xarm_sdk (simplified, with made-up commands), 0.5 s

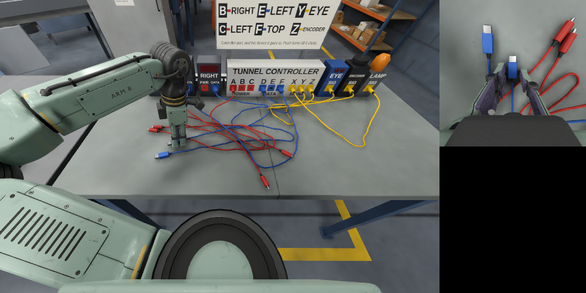R 589 142 23, -5 13 -99, 93 36 0, 28. Base. Head 0 52. Camera 231 0 429, 62 0 -78, 0 -100 0
arm.set_servo_cartesian([589.3, 142.2, 22.6, -180.0, -8.1, 110.8])
arm.set_gripper_position(197)
base.move(0.0, 0.0, 0.0)
head.move(0.0, 51.7)

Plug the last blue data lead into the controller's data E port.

arm.set_servo_cartesian([590.2, 140.7, 21.8, -179.9, -8.0, 110.8])
arm.set_gripper_position(0)
base.move(0.2, 0.0, 0.0)
